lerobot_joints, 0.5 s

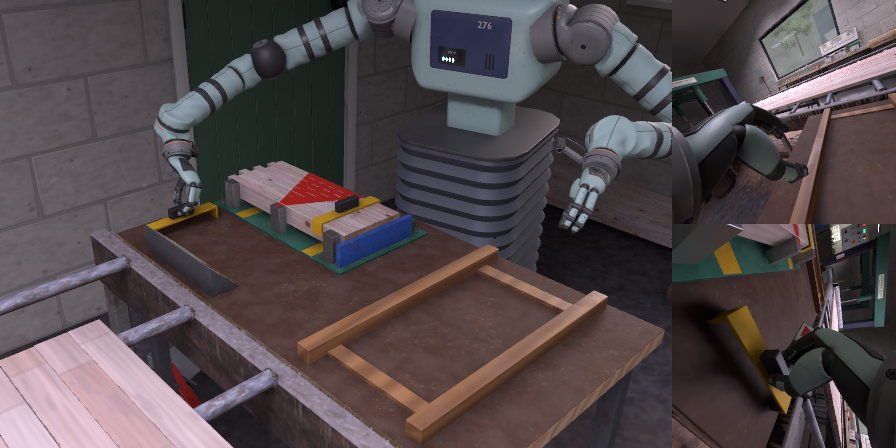R joints 45 59 -48 47 142 -62 -102, 569 -443 44, 43 -8 -90, 19 98 0, 10, tips 13 27 103, 17 49 104, 3 50 104. L joints -11 56 0 133 26 -58 90, 430 351 178, 51 -21 -83, -83 -40 -40, 51, tips 13 -8 104, 18 -71 105, 4 -71 105. Torso joints 282. Base. Camera 1531 604 705, -75 -49 -45, -55 83 1
{"right_j1.pos": 44.6, "right_j2.pos": 58.6, "right_j3.pos": -47.8, "right_j4.pos": 46.7, "right_j5.pos": 142.2, "right_j6.pos": -62.4, "right_j7.pos": -101.8, "right_grip.pos": 13, "right_thumb_x.pos": 12.6, "right_thumb_y.pos": 26.8, "right_thumb_z.pos": 103.5, "right_index_x.pos": 17.3, "right_index_y.pos": 49.4, "right_index_z.pos": 104.1, "right_middle_x.pos": 3.2, "right_middle_y.pos": 50.1, "right_middle_z.pos": 104.0, "left_j1.pos": -10.9, "left_j2.pos": 56.0, "left_j3.pos": 0.4, "left_j4.pos": 132.9, "left_j5.pos": 26.0, "left_j6.pos": -57.9, "left_j7.pos": 89.9, "left_grip.pos": 63, "left_thumb_x.pos": 12.9, "left_thumb_y.pos": -7.8, "left_thumb_z.pos": 104.1, "left_index_x.pos": 18.1, "left_index_y.pos": -71.1, "left_index_z.pos": 105.3, "left_middle_x.pos": 3.7, "left_middle_y.pos": -70.9, "left_middle_z.pos": 105.3, "t1.pos": 282.0, "forward.pos": 0.0, "left.pos": 0.0, "turn_left.pos": 0.0}

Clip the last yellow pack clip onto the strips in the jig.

{"right_j1.pos": 44.7, "right_j2.pos": 63.1, "right_j3.pos": -47.7, "right_j4.pos": 53.5, "right_j5.pos": 141.3, "right_j6.pos": -62.0, "right_j7.pos": -96.8, "right_grip.pos": 0, "right_thumb_x.pos": 15.9, "right_thumb_y.pos": 54.5, "right_thumb_z.pos": 90.5, "right_index_x.pos": 16.6, "right_index_y.pos": 31.2, "right_index_z.pos": 95.8, "right_middle_x.pos": 4.1, "right_middle_y.pos": 41.1, "right_middle_z.pos": 100.1, "left_j1.pos": -11.1, "left_j2.pos": 56.1, "left_j3.pos": 0.5, "left_j4.pos": 133.0, "left_j5.pos": 25.9, "left_j6.pos": -57.8, "left_j7.pos": 89.9, "left_grip.pos": 62, "left_thumb_x.pos": 12.7, "left_thumb_y.pos": -7.7, "left_thumb_z.pos": 104.1, "left_index_x.pos": 18.2, "left_index_y.pos": -71.4, "left_index_z.pos": 105.3, "left_middle_x.pos": 3.7, "left_middle_y.pos": -71.2, "left_middle_z.pos": 105.3, "t1.pos": 282.1, "forward.pos": 0.0, "left.pos": 0.0, "turn_left.pos": 0.0}
